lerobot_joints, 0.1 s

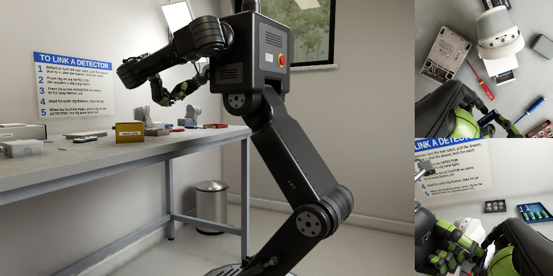R joints 64 54 -66 118 50 -49 92, 516 -97 1014, 10 70 -70, 99 -15 -1, 19, tips 15 24 124, 15 71 125, 6 45 63, -10 43 56, -22 42 51. L joints 72 11 -60 73 84 -88 136, 522 -84 1003, -15 -89 -42, -8 -42 91, 9, tips 15 -30 124, 16 -64 125, 6 -45 62, -10 -43 56, -22 -42 51. Torso joints 426. Base. Camera -519 903 988, 63 -77 -12, -77 -63 -1
{"right_j1.pos": 63.8, "right_j2.pos": 54.3, "right_j3.pos": -66.1, "right_j4.pos": 117.7, "right_j5.pos": 50.4, "right_j6.pos": -49.0, "right_j7.pos": 92.4, "right_grip.pos": 20, "right_thumb_x.pos": 15.2, "right_thumb_y.pos": 23.7, "right_thumb_z.pos": 124.1, "right_index_x.pos": 15.1, "right_index_y.pos": 71.5, "right_index_z.pos": 125.3, "right_middle_x.pos": 6.3, "right_middle_y.pos": 44.9, "right_middle_z.pos": 63.1, "right_ring_x.pos": -10.4, "right_ring_y.pos": 43.0, "right_ring_z.pos": 56.0, "right_little_x.pos": -22.0, "right_little_y.pos": 41.9, "right_little_z.pos": 51.2, "left_j1.pos": 72.1, "left_j2.pos": 11.1, "left_j3.pos": -60.0, "left_j4.pos": 73.2, "left_j5.pos": 83.8, "left_j6.pos": -88.4, "left_j7.pos": 136.1, "left_grip.pos": 9, "left_thumb_x.pos": 15.5, "left_thumb_y.pos": -30.5, "left_thumb_z.pos": 123.8, "left_index_x.pos": 15.8, "left_index_y.pos": -64.1, "left_index_z.pos": 125.4, "left_middle_x.pos": 6.4, "left_middle_y.pos": -44.7, "left_middle_z.pos": 62.2, "left_ring_x.pos": -10.3, "left_ring_y.pos": -42.6, "left_ring_z.pos": 56.1, "left_little_x.pos": -22.0, "left_little_y.pos": -41.9, "left_little_z.pos": 50.6, "t1.pos": 426.1, "forward.pos": 0.0, "left.pos": 0.0, "turn_left.pos": 0.0}

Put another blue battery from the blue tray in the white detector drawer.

{"right_j1.pos": 63.8, "right_j2.pos": 54.3, "right_j3.pos": -66.0, "right_j4.pos": 117.6, "right_j5.pos": 50.4, "right_j6.pos": -49.0, "right_j7.pos": 92.4, "right_grip.pos": 5, "right_thumb_x.pos": 14.9, "right_thumb_y.pos": 26.2, "right_thumb_z.pos": 124.0, "right_index_x.pos": 15.4, "right_index_y.pos": 67.0, "right_index_z.pos": 124.9, "right_middle_x.pos": 6.3, "right_middle_y.pos": 44.4, "right_middle_z.pos": 65.5, "right_ring_x.pos": -10.4, "right_ring_y.pos": 42.3, "right_ring_z.pos": 58.1, "right_little_x.pos": -21.0, "right_little_y.pos": 40.9, "right_little_z.pos": 52.7, "left_j1.pos": 72.1, "left_j2.pos": 11.3, "left_j3.pos": -59.9, "left_j4.pos": 73.2, "left_j5.pos": 83.9, "left_j6.pos": -88.6, "left_j7.pos": 136.0, "left_grip.pos": 11, "left_thumb_x.pos": 15.6, "left_thumb_y.pos": -29.4, "left_thumb_z.pos": 123.8, "left_index_x.pos": 15.7, "left_index_y.pos": -64.4, "left_index_z.pos": 125.4, "left_middle_x.pos": 6.4, "left_middle_y.pos": -43.2, "left_middle_z.pos": 67.6, "left_ring_x.pos": -10.3, "left_ring_y.pos": -41.1, "left_ring_z.pos": 59.1, "left_little_x.pos": -21.4, "left_little_y.pos": -40.4, "left_little_z.pos": 53.6, "t1.pos": 426.1, "forward.pos": -0.1, "left.pos": 0.0, "turn_left.pos": 0.0}
